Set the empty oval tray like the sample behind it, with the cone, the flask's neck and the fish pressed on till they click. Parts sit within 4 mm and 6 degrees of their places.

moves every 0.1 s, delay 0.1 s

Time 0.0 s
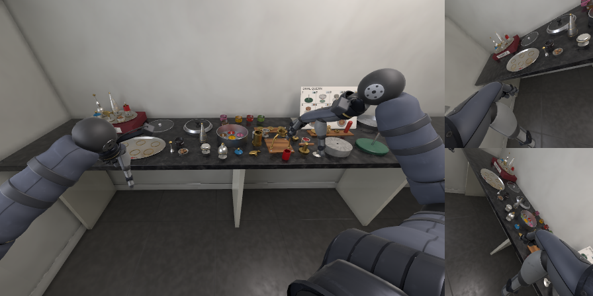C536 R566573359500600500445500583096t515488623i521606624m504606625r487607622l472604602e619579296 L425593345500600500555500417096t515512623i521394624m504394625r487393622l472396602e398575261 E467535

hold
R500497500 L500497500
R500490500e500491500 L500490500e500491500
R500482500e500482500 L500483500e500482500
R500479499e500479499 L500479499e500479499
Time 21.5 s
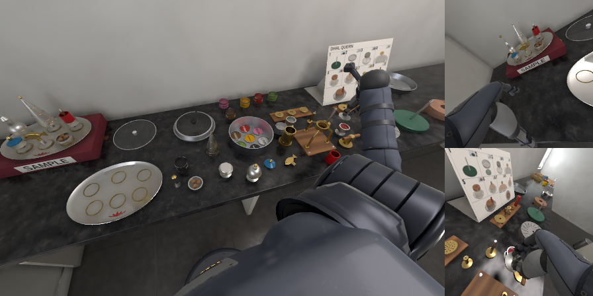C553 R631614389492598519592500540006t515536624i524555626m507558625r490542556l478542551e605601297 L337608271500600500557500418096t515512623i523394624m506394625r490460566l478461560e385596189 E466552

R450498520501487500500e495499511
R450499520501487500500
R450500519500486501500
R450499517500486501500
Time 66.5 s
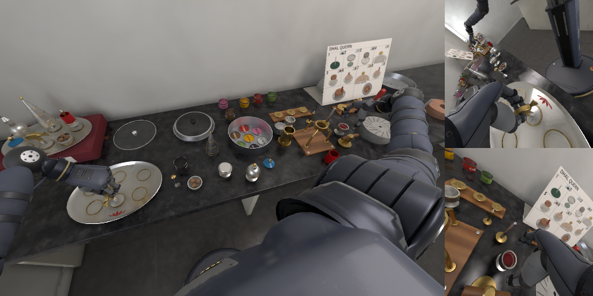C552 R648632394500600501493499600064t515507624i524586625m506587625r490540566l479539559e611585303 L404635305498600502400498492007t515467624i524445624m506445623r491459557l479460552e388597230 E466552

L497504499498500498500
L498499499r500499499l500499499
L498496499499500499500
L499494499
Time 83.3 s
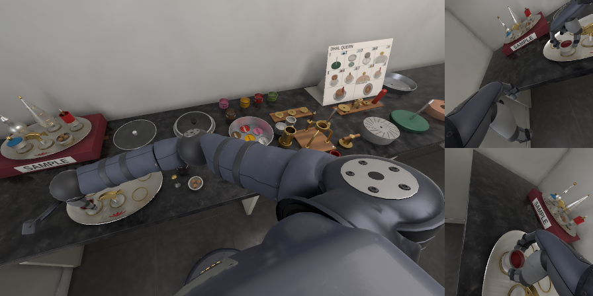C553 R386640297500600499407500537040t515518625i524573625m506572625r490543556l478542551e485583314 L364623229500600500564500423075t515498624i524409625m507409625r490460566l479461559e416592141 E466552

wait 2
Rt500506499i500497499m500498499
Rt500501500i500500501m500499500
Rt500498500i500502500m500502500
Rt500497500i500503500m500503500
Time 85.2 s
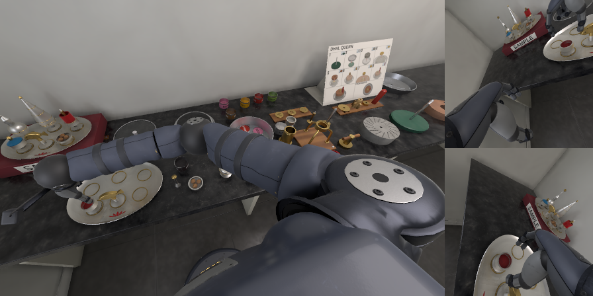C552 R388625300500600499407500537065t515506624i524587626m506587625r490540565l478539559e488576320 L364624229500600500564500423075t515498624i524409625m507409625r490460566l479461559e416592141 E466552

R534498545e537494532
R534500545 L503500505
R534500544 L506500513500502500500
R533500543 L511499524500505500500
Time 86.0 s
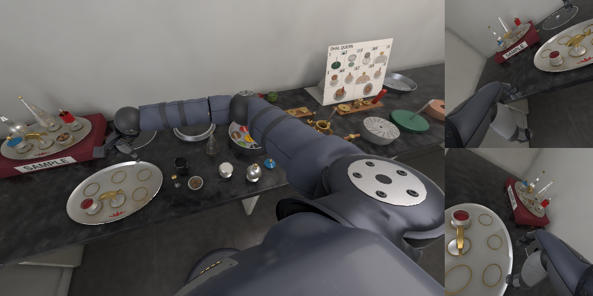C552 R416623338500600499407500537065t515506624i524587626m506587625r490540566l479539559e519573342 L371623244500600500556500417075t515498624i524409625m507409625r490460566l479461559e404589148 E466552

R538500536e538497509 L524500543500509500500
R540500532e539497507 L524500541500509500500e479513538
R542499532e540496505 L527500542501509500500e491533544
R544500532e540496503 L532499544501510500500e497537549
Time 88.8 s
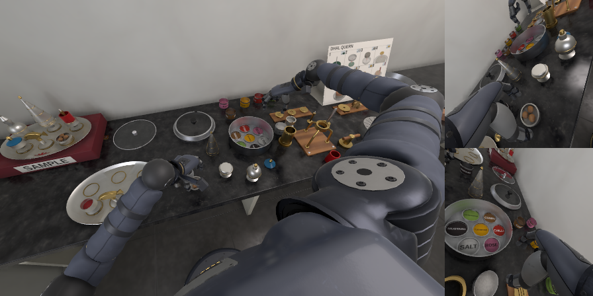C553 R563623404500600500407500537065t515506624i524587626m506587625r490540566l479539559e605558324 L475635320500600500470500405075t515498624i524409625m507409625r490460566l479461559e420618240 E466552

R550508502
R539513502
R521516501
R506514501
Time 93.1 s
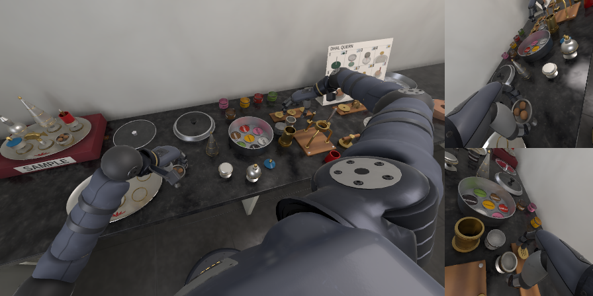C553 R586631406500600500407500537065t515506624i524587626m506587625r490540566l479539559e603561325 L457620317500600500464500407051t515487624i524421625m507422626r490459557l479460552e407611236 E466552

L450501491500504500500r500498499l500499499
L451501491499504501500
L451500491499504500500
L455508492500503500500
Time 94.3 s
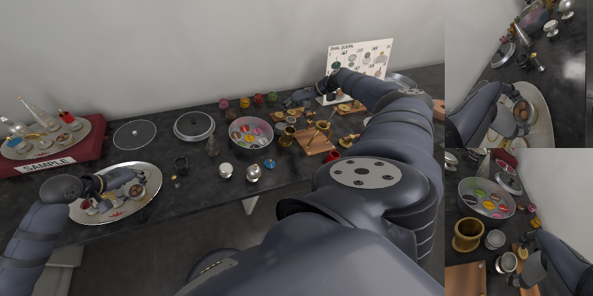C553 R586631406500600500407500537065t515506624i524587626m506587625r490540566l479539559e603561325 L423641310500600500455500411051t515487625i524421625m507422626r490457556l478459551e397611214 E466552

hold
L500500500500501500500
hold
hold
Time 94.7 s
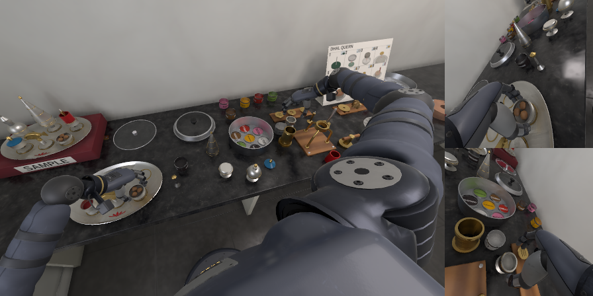C553 R586631406500600500407500537065t515506624i524587626m506587625r490540566l479539559e603561325 L423641310500600500454500411051t515487625i524421625m507422626r490457556l478459551e396611214 E466552

L500499500
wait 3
L500503501501500501500
L500506502
L500507501
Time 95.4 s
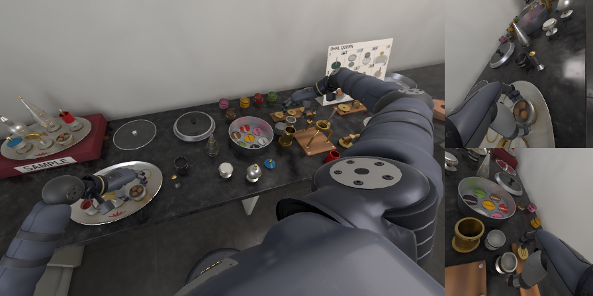C553 R586631406500600500407500537065t515506624i524587626m506587625r490540566l479539559e603561325 L423643310499600501454500411051t515487625i524421625m507422626r490457556l478459551e397611214 E466552

L500505500
L500503499
hold
hold
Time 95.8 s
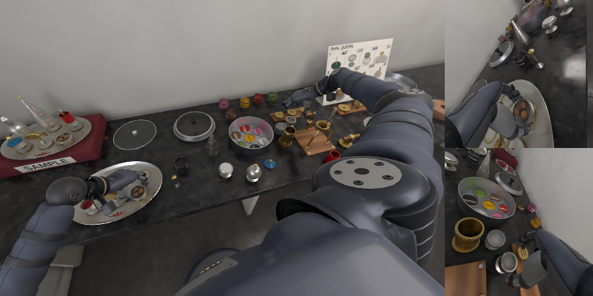C553 R586631406500600500407500537065t515506624i524587626m506587625r490540566l479539559e603561325 L423644310499600501454500411051t515487625i524421625m507422626r490457556l478459551e397612213 E466552

L500500500
hold
hold
Lt502487498
hold
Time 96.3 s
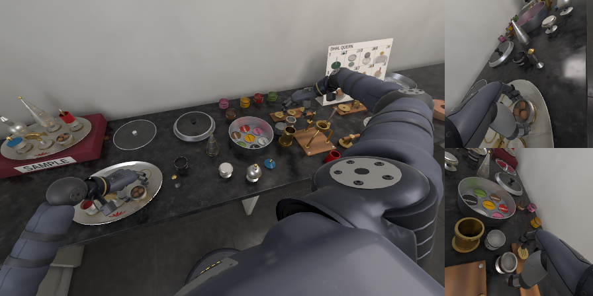C553 R586631406500600500407500537065t515506624i524587626m506587625r490540566l479539559e603561325 L423644310499600501454500411051t515487625i524421625m507422626r490457556l478459551e397612213 E466552

hold
hold
Re501506498
hold
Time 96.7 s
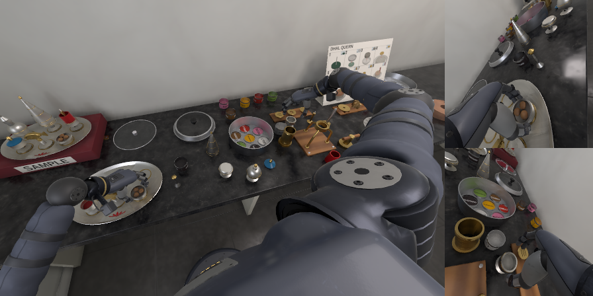C553 R586631406500600500407500537065t515506624i524587626m506587625r490540566l479539559e603561325 L423644310499600501454500411051t516487624i524421625m507422626r490457556l478459551e397612213 E466552

Re500508498
hold
Re500509498
Re500511498
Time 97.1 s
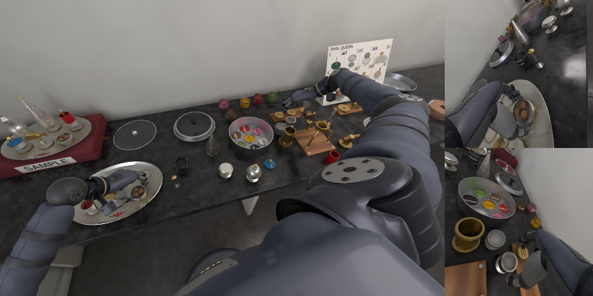C553 R586631406500600500407500537065t515506624i524587626m506587625r490540566l479539559e603564324 L423645310499600501454500411051t516487624i524421625m507422626r490457556l478459551e397612213 E466552

Re500511497
Re499511498
Re498512499 Lt500488499
Re497513500
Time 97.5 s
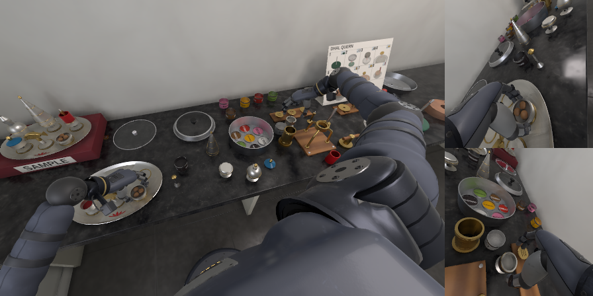C553 R586631405500600500407500537065t515506624i524587626m506587625r490540566l479539559e603570323 L423644310499600501454500411051t516487624i524421625m507422626r490457556l478459551e397612213 E466552

Re497513498
Re496514499
Re494515500
Re493516500
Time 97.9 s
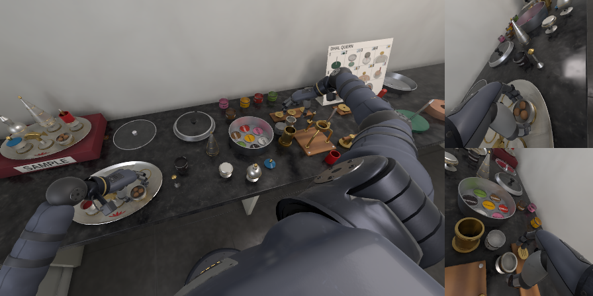C553 R586631406500600500407500537065t515506624i524587626m506587625r490540566l479539559e601576323 L423644310499600501454500411051t516487624i524421625m507422626r490457556l478459551e397612213 E466552

Re492516501
Re491515501
Re489515502
Re488515503
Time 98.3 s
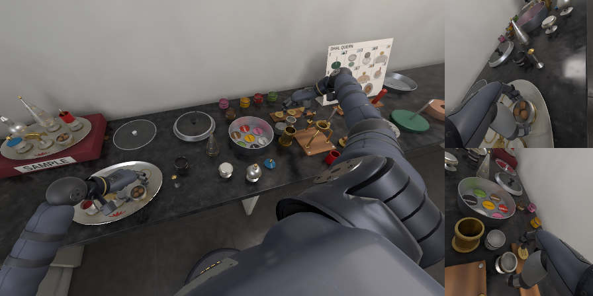C553 R586631406500600500407500537065t515506624i524587626m506587625r490540566l479539559e598581323 L423644310499600501454500411051t516487624i524421625m507422626r490457556l478459551e397612213 E466552

hold
hold
hold
R500506500
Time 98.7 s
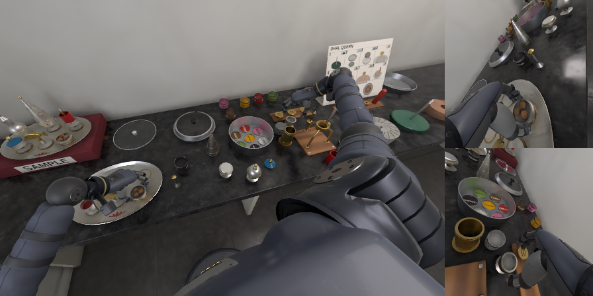C553 R586631405500600500407500537065t515506624i524587626m506587625r490540566l479539559e595585324 L423644310499600501454500411051t516487624i524421625m507422626r490457556l478459551e397612213 E466552

R501513500
R500518500
R500520500
R500517500
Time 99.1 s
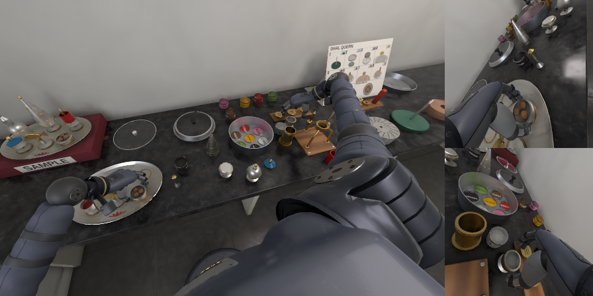C553 R586636406500600500407500537065t515506624i524587626m506587625r490540566l479539559e594586324 L423644310499600501454500411051t516487624i524421625m507422626r490457556l478459551e397612213 E466552

R500511500
hold
hold
Lt499487498
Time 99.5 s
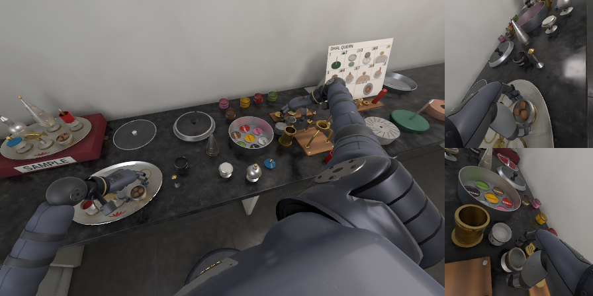C553 R586641406500600500407500537065t515506624i524587626m506587625r490540566l479539559e592587325 L423644310499600501454500411051t516487624i524421625m507422626r490457556l478459551e397612213 E466552

hold
Rt500504500i500497500m500496500 Lt500490500i500505500m500504499
Rt500505500m500495500 Lt501497500i500502500m500502500
Ri500496500m500495500 Lt501501500i500499500m500499500
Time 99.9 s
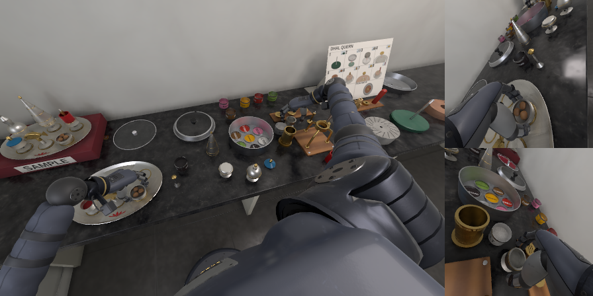C553 R587641406500600500407500537062t515508625i524585626m506585625r490540566l479539559e592587324 L423644310499600501454500411051t514487624i524421626m507421626r490457556l478459551e397612213 E466552

Rt500504500i500496500m500495500 Lt501502500i500498500m500498500
Rt500504500i500496500m500495500 Lt501503500i500496500m500497500
Rt500504500i500495500m500495500 Lt500504500i500495500m500496500
Rt500504500i500495500m500495500 Lt500507500i500491500m500490500r500502504l500500503
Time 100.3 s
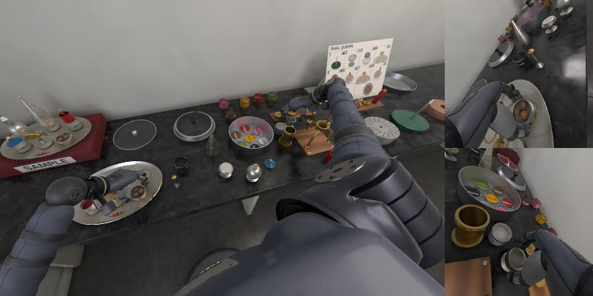C553 R587641406500600500407500537051t515513625i524581626m506578625r490540566l479539559e592587324 L423644310499600501454500411057t515491624i524418626m507419626r490457556l478459551e397612213 E466552

Rt500504500i500495500m500495500 Ll500501503
Rt500504500i500494500m500495500 Lt500503500r500502507l501502506
Rt500499500i500494500m501500500 Lr500500504
Rt500501500i500498500m500499500 Lr500500504l500500503
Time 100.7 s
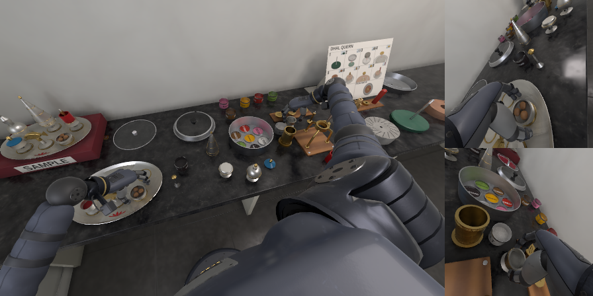C553 R587641406500600500407500537043t515515625i524574626m506574626r490540566l479539559e592587324 L423644310499600501454500411072t515496624i524410626m507410626r490459563l479461557e397612213 E466552

Rt500507499i499498499m500497499r500500499l500500499 Ll500500502
Rt501512499i499497499m500495499r500500497l500500498 Lr500500502
Rt501514498i499495499m500494498l500500497
R500498500t501512498r500500497 L499499500r500501501l501500501
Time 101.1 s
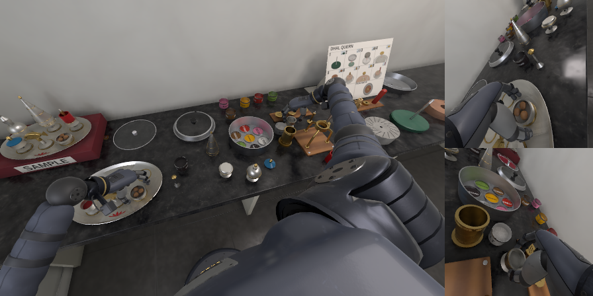C553 R587641406500600500407500537042t515517625i524574626m506574625r490540564l479539558e592587324 L423644310499600501454500411072t515496624i524410626m507410626r490459565l478461559e397612213 E466552

R499490500t500512498i500493499m500493498r500500497l501501497 L499491499m500501500r500501501
R496478500r500500497 L498481498500498500500
R488466500500499500500i499493499r500500497l501501498 L492469495500495500500
R478459501r500500497l500500498 L485461490500492500500
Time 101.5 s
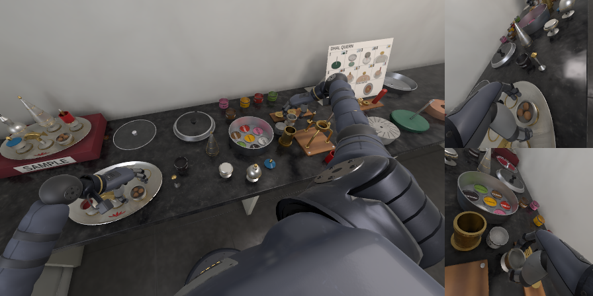C553 R585635406500600500407500537041t515517624i524573626m506573625r490540560l479540555e594587324 L422639310499600501456500410071t515496624i524410626m507410626r490460566l479461560e396611213 E466552

R464464501500499500500 L476464483500489500500
R453475501500498500500t501512498r500501498l500500498 L468472477500486500500
R447487500 L463483473500484499500
R445494499500498500500 L460492472499483499500
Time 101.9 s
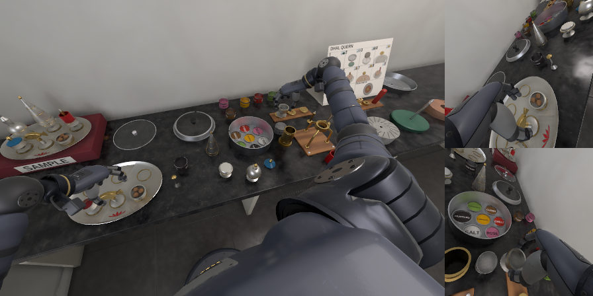C553 R569621406501600500406501534041t515517624i524573626m506573625r491541558l479540552e594586324 L411624302499600501473501404071t515496624i524410626m507410626r490460566l479461560e390605208 E466552

R445498499t501513498r499501499l500501499 L458497471499483500500
R445499499500498501500 L458499471500483500500
R445500497500498501500 L458500470500483500500
R445500495501498501500r500501499l500501500 L458500470500484500500
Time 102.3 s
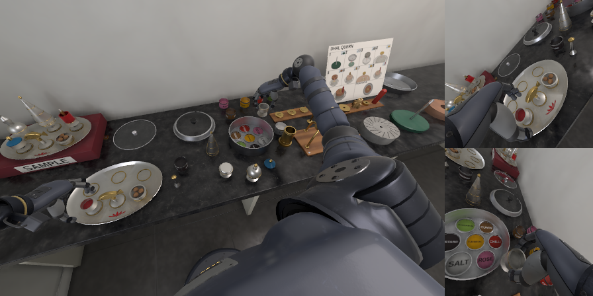C553 R545621405500600500405501532041t515517624i524573626m506573625r490542557l478541551e586591327 L393623289500600501498501400071t515496624i524410626m507410626r490460566l479461560e387600191 E466552

R445499493501498501500 L460500472500484500500
R446499490500498500500 L464501475499485500500
R447500488500498500500 L473500481499489500500
R447500487 L482500487500493500500
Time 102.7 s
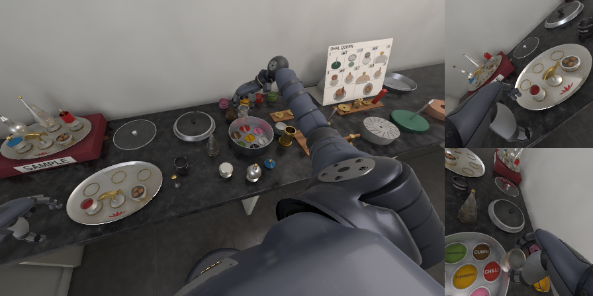C552 R522621402501600500404501529041t515517624i524573626m506573625r490543556l478542551e577595329 L377623278500600500521500402071t515496624i524410626m507410626r490460566l479461560e386593177 E466552

R447500485500498501500e473511503 L491500494
R448499483e471511503
R449500481500498500500 L500500500
R449500479500498500500
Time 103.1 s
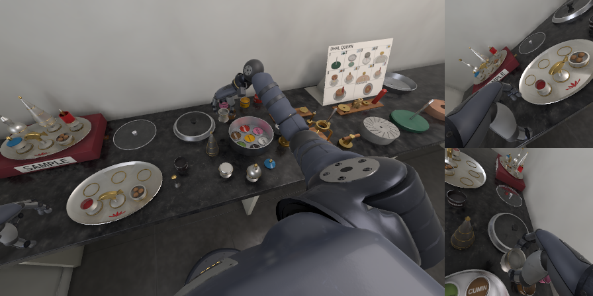C553 R499621395500600500404500527041t515517624i524573626m506573625r490543556l478542551e566600331 L374623275500600500525500403071t515496624i524410626m507410626r490460566l479461560e386590173 E466552

R450500476500498500500
R452499474500498501500
R453499472500498501500
R453499471500498500500
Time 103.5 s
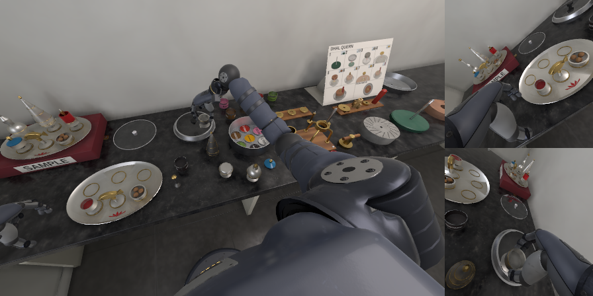C553 R478621384500600500403500524041t515517624i524573626m506573625r490543556l478542551e555603331 L374623275500600500525500403071t515496624i524410626m507410626r490460566l479461560e386590173 E466552

R454500470500498500500
R455500468500498500500
R457500466500498501500
R459499464500498501500
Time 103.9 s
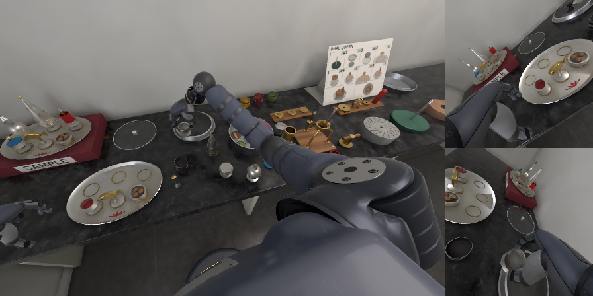C553 R456621368500600500402500520041t515517624i524573626m506573625r490543556l478542551e540606328 L374623275500600500525500403071t515496624i524410626m507410626r490460566l479461560e386590173 E466552

R461500462500498500500
R462499461500498500500
R462500460500498500500
R462501460500498500500e475501492
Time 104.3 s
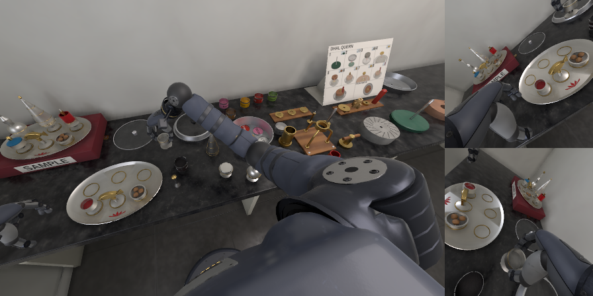C553 R439621352500600500402500517041t515517624i524573626m506573625r490543556l478542551e529608324 L374623275500600500525500403071t515496624i524410626m507410626r490460566l479461560e386590173 E466552

R464507460500498500500e480498496
R467514462500498501500e487495501
R472525467e494495503
R479532475500499500500e495500497
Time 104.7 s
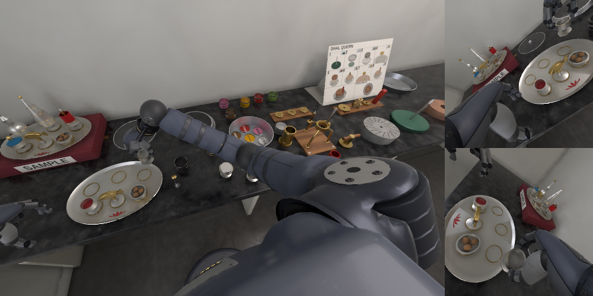C553 R426625337500600500401500515041t515517624i524573626m506573625r490543556l478542551e523607324 L374623275500600500525500403071t515496624i524410626m507410626r490460566l479461560e386590174 E466552

R488529484
R494521491
R497511496
hold
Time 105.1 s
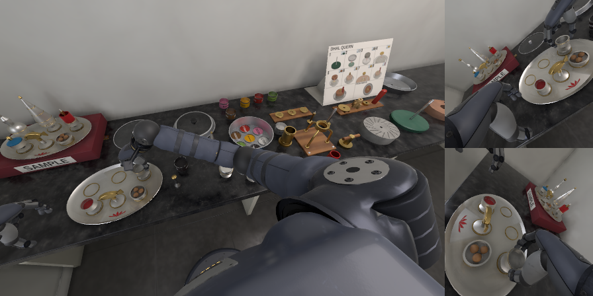C553 R421636330501600500401500514041t515517624i524573626m506573625r490543556l478542551e521608321 L374623275500600500525500403071t515496624i524410626m507410626r490460566l479461560e386590174 E466552

Rt502513498
R501500500
hold
hold
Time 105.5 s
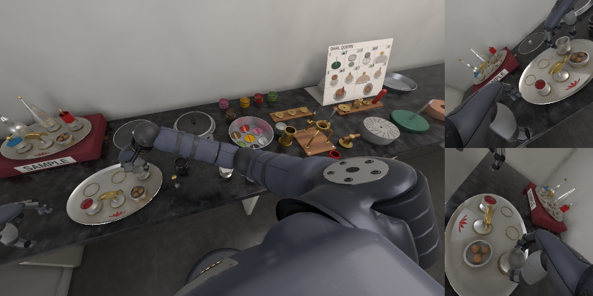C553 R421637330500600500401500514041t516517624i524573626m506573625r490543556l478542551e521609321 L374623275500600500525500403071t515496624i524410626m507410626r490460566l479461560e386590173 E466552

hold
R501502501
R501505502499500501500
R500506502
R500505501
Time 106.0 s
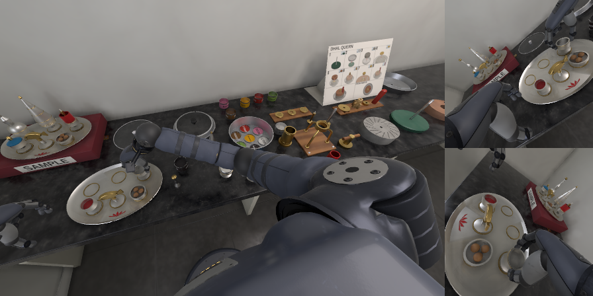C553 R421639331500600499401500514041t516517624i524573626m506573625r490543556l478542551e522609321 L374623275500600500525500403071t515496624i524410626m507410626r490460566l479461560e386590173 E466552

R500503500
hold
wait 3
R500500500t500506499i500497499m500497499 Lt500501500i500499500m500499500
Rt500499500i500499500m500499500
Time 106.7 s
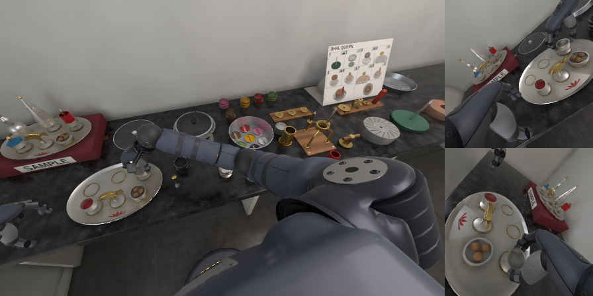C553 R421640331499600499401500514042t516517624i524574626m506573625r490543556l478542551e522610320 L374623275500600500525500403072t515497624i524410626m507410626r490460566l479461560e386590173 E466552

Rt500499500i500502500m500502500
Rt500498500i500503500m500503500
Rt500497500i500504500m500504500
Rt500493500i500509500m500509500r500499502l500499501
Ri500509500m500509500r500497503l501498505
